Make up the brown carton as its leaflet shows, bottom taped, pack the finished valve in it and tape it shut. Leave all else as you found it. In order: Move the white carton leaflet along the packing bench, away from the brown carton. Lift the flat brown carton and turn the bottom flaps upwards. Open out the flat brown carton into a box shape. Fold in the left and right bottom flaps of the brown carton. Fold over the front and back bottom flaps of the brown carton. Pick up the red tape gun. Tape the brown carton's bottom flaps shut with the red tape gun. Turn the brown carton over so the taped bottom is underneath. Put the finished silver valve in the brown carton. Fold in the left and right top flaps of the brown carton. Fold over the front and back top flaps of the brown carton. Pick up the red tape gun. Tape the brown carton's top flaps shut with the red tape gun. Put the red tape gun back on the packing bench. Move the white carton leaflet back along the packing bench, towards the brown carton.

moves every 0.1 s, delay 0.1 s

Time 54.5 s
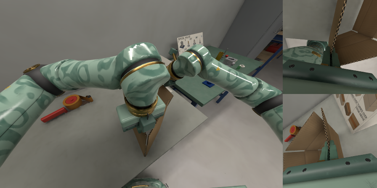C546 R520572345457576548588525540003e610554295 L499574289500600500591500541003e429538306 E497546

R515505479 L484505520
R507509489 L492510510
R503512496 L497512503
R501512499 L499511500
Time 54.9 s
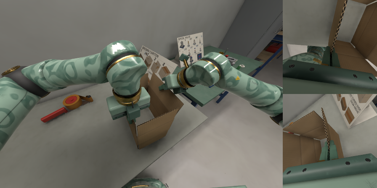C546 R525575339456576549588525540003e615556290 L494577296501600500591499541003e423539305 E497546

R501509499500499499514 L499508499500500501514
R501506499500500499506 L499507499500500501506
hold
hold
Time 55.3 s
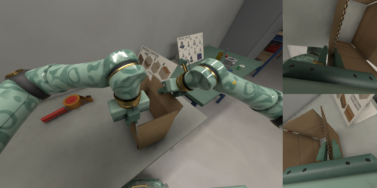C546 R526578338457576548588525540008e615557290 L493580296500600500591500541007e423541305 E497546

R500499499500500500517 L499498499500500500518
hold
hold
L500500500
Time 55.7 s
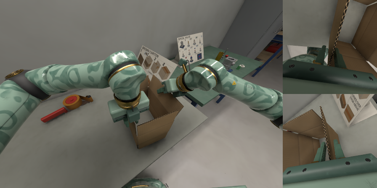C546 R526578338457576548588525540025e615557290 L493580296500600500591500541025e423541305 E497546

R502493497501500500505 L500493500501500500505
R505482493 L500482500
R508472488 L500472501500500500500
R509466484 L500468504
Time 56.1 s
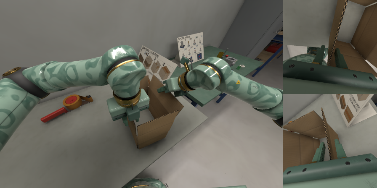C546 R527573336457576549588525540030e617554289 L493575296500600500591500541030e423536305 E497546

R507471484498499499493 L498471515499500500492
R504483487495498497500 L495479531497500499500
R501492489494498495485 L493487543496500498485e492491497
R499495489494499494500 L493492549496500498500e495493498
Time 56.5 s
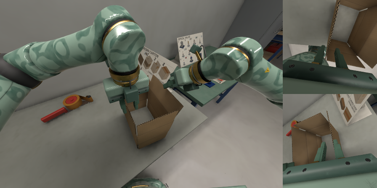C546 R530563331458579545588524540015e617547291 L492564307501600497591500541030e421528304 E497546

R498495487494499494494 L492493552496500498479e500491499
R499495486494498495500 L492494553497500498500
R498495486494498495493 L493494553497500498492
R498496486494498494500 L493494553497500498500
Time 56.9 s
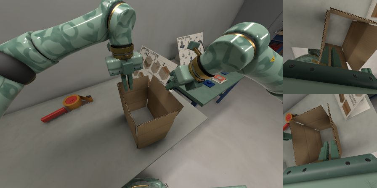C546 R530561325464586537589520540000e614542294 L488561330504599490591500541000e424523304 E497546

R499497489495499496500 L494495541498500498500
L497498519
hold
L500500499
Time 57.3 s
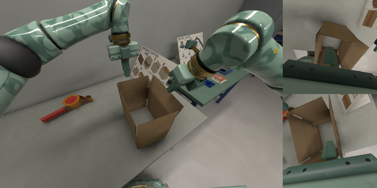C546 R529560321468589532590518540000e613540296 L486559343506599487591500541000e429520304 E497546

R500500499500499499500
R500500500
R500499500500500500500 L500500500
R497499491498500497500 L500500502
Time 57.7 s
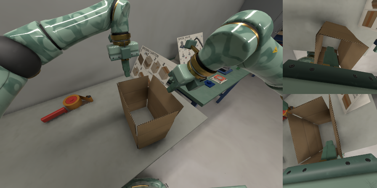C546 R529560321469590531590517541000e612540296 L486559343506599487591500541000e429521304 E497546

R492499476494499491500 L501500505500499500500
R489498466491498487500 L502500508
R489498464490498485500 L502500508
R489500462490498487500 L503501513
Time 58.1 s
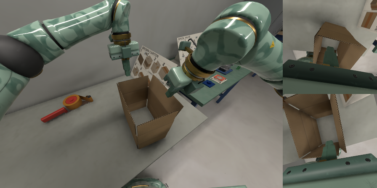C546 R526560311481596522591508541000e602531303 L487560346506599487591500542000e432520305 E497546

R489503459491499489500 L505504521502499501500
R491511462494499493500 L506512525
R493522469 L506522524500500500500
R495529482501500500500 L505529516499500499500
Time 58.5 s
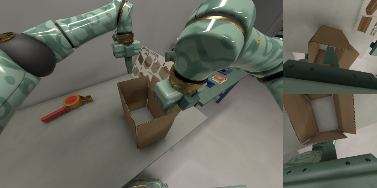C546 R522563295495599512591500542000e590531309 L488564355505599488590500543000e443522306 E497546

R496530497503500502500 L505531503497500498500
R494523508503500502500 L506524491
R492512517 L508511482499500500500
R490505521 L509504478
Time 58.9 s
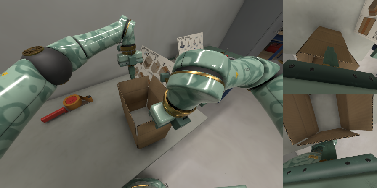C546 R519575295493599515591500542000e590536309 L491575355507599485591500542000e442528306 E497546

R488506522 L511506476
R488511521 L511511477
R490516519 L510516480e493519501
R492519516 L509520485e496521500
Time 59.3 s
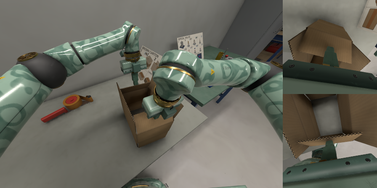C546 R514579304493599515591500542000e588539310 L495579346507599485591500542000e437533307 E497546

R493523511 L508525489
R495524506 L505525494
R497522501 L502522498
R499515498 L500516501
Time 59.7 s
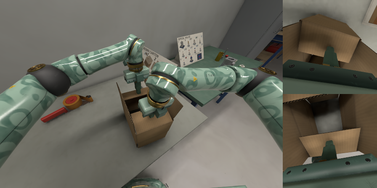C546 R512588309493598516591500542000e586544310 L498588341507598484591500542000e437540307 E497546

hold
R501503498
hold
hold
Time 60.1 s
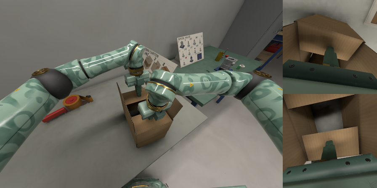C546 R512590308493598516591500542000e587545310 L499590341507598484591500542000e437541307 E497546

hold
R502512495496500498500e499510499 L498512505504500502500
R504523491492500496500e499517498 L496523509508500504500
R507525486490499496500 L493526514510500504500
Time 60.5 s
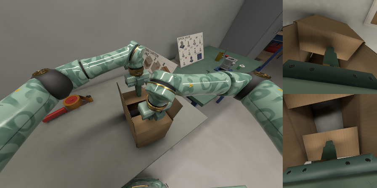C546 R512593308494599513591500542000e586549310 L498594342506599487591500542000e437543307 E497546

R508522483491500496500 L491522518509500504500
R508517482493500497500 L490517518507500503500
R507511483495500498500 L492511515505499502500
R504503491498500499500 L496503508502499501500
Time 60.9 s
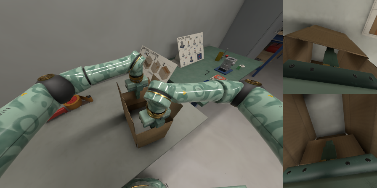C546 R515602301499600502591500542000e587553308 L495602348501600498591500542000e436546306 E497546

R500495499501500500500 L500495500499500500500
R496487507504500501500 L503486492496500498500
R493478514506500503500 L506477485494500497500
R495467511505500503500 L505466488495500498500
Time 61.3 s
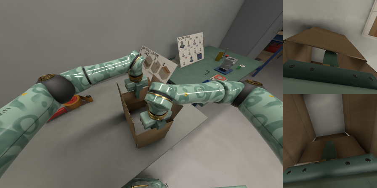C546 R514598303497600506591500542000e587550309 L496599346503600494590500543000e436544306 E497546

R498457505504500502500 L503457494496500499500
R499452501 L501451498497500499500
R500450499501500500500 L499449500
R500449498501500500500 L499448501499500499500
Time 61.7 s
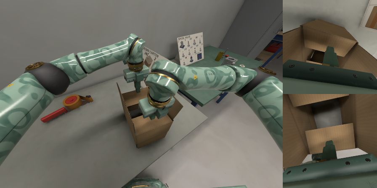C546 R513579305495599511591500542000e586537310 L497580344505599489590500543000e437531307 E497546

R501452498501500501500e497473500 L500452500498500499500
R501471498e498483499 L500471500
R500491499e499495500 L500490500
hold
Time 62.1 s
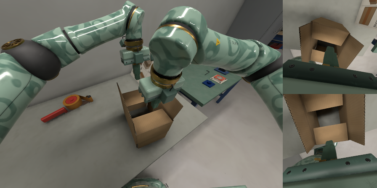C546 R513563305494599512591500542000e585529311 L497564345506599487590500543000e439522306 E497546

hold
R517499514497500502500 L484499486504500498500
R534498528493500504500 L469498473508501495500e441516495
R540498533491500505500 L463498469509501494500
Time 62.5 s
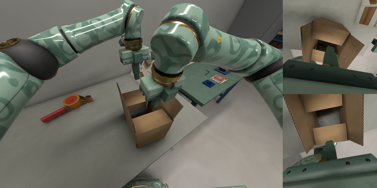C546 R518563309492599509591504542000e594530307 L492563341508599491591496542000e426526305 E497546

R540498533491500506500 L464498469508500495500
R539498532492501506500 L466499469508500495500
R535501532492501505500 L469501468508501494500
R519513531493500507500 L483511468506500493500
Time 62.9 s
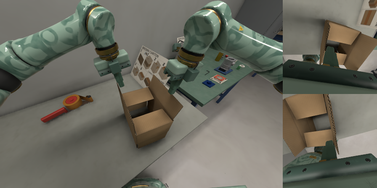C546 R535563324482598495590518540000e608533299 L477563327517598506590482540000e402533296 E497546

R501526529495500509500 L499521471505500491500
R489530524496501509500 L511525477504500490500
R481526516496501508500 L516523483503500491500
R475514503497500507500 L516515492503500493500
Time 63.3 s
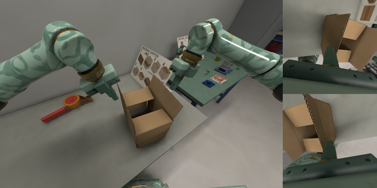C546 R535573336470594486587533538000e606542301 L478572316530594513586467538000e396546291 E497546

R472503492498500507500 L516508501503501493500
R472501487498500507500 L520506507503501492500
R472504487497500508500 L524507509503500491500
R473510488496500509500 L525511510504500491500
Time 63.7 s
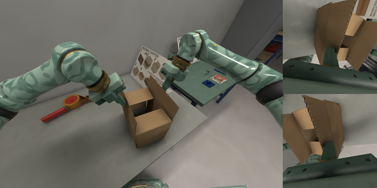C546 R524575333460590482582544536000e602548303 L486575317541590518582456536000e399553292 E497546

R476515489496500509500e492527499 L524516510504500492500
R479520490497500508500 L521520509503500493500
R482523491497500506500 L516523507502500494500
R488523494 L511522505
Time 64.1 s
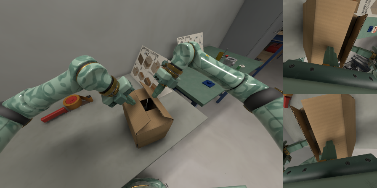C546 R515581329449583478576556533000e599558301 L495582321551583522576444534000e402563291 E497546

R493519496 L506518503500500499500
R499508499 L500507500500500501500
R505495501500499498500 L495494497499500502500
R513481505502500496500 L487480494498500504500
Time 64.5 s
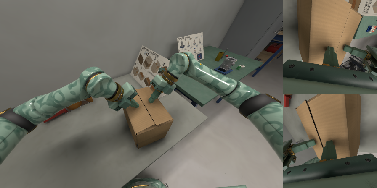C546 R513586328448582477575557533000e599559301 L497586322552582523575443533000e403564290 E497546

R520470508503500494500 L479470491497500506500
R523466509503500493500 L476466489497500507500
R525466511503500493500 L474466488497500507500
R531470513504500489500 L468470485495500511500
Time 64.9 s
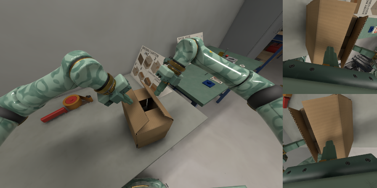C546 R522573332455587481580549535000e602546302 L488573318545587520580451535000e398552291 E497546

R538475516506500485500 L461474482493501515500
R542478518507500483500 L458477481493501517500
R541480517507500484500 L459480481493500517500
R526487510504500490500 L474488487495500511500
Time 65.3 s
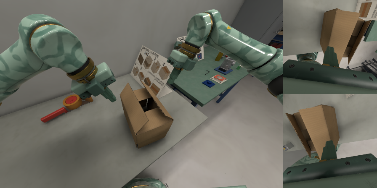C546 R538562340475596489588528539000e605530301 L472562311526596512588472538000e392536289 E497546

L490495495
R501500501
R500501500 L499499500
hold
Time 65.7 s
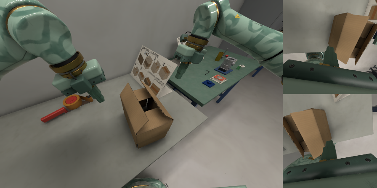C546 R543560341480598491589522539000e606528301 L467560308519598509590479539000e391533288 E497546

L500499499
R500500499
R500500499500500499500 L500499499
L500499499
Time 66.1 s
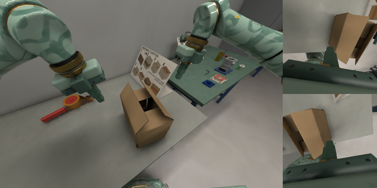C546 R543560341481598491590521539000e605528301 L467560308519598509590479539000e391533288 E497546

hold
hold
R500502500 L500503500
R500510500e502506501 L500510500499500500500e499507502
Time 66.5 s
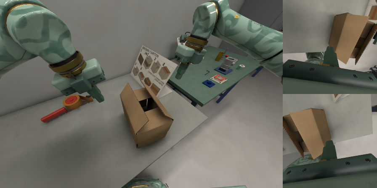C546 R543560341481598491590521539000e605528301 L467560308519598509590479539000e391534288 E497546

R500519500e504512502 L500518501e498513504
R500523501e505515503 L500522501e497517505
R500520501e505516503 L500521500e497517505
R500515498e504514503 L500515498e498514505
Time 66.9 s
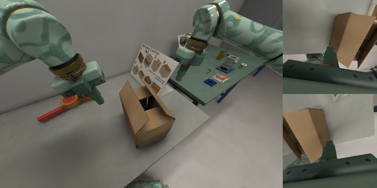C546 R543561338481598491590521539000e607527299 L467561305519598508590479539000e390533287 E497546

Re503505500 L500506497e498505502
L500501498501500500500
hold
R500500499
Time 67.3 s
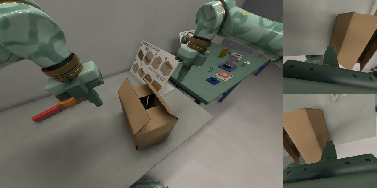C546 R543560336481598492590521539000e608524297 L467560303519598509590479539000e390530286 E497546

hold
L500500501499500500514
L494505515495492502513
L486513536490482504523
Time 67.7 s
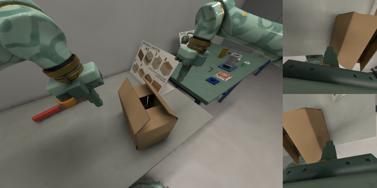C546 R543560336481598491590521539000e608524297 L467560304519598507589480541012e390530286 E497546

L477519545488476504500
L470523543488474505508
L464524536490473507500
L460524530493473508507
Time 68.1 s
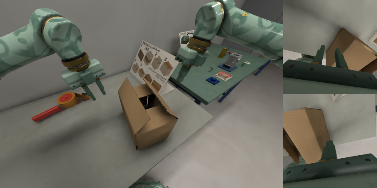C546 R543560336481598491590521539000e608524297 L456569322511599494569497572031e391532287 E497546

L456523525495472508500
L452523521495472509506
L450523517495472510500
L449522514496472510506
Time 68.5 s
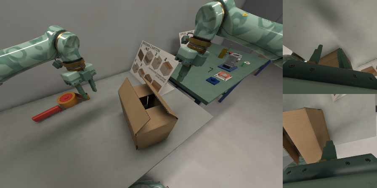C546 R543560336481598491590521539000e608524297 L436580333503599487533511594044e388534284 E497546

L448521511497473510500
L446521508498473511505
L445519506498473512500
L444517506498473512500
